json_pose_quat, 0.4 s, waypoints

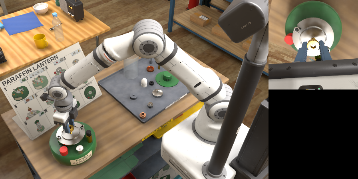R 425 466 147, -1 0 -100, 56 -83 0, 28. Base. Camera -321 721 1074, 56 -45 -69, -63 -78 0
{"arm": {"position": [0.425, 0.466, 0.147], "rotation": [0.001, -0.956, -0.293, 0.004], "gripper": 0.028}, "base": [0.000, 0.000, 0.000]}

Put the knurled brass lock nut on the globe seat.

{"arm": {"position": [0.426, 0.466, 0.137], "gripper": 0.000}}
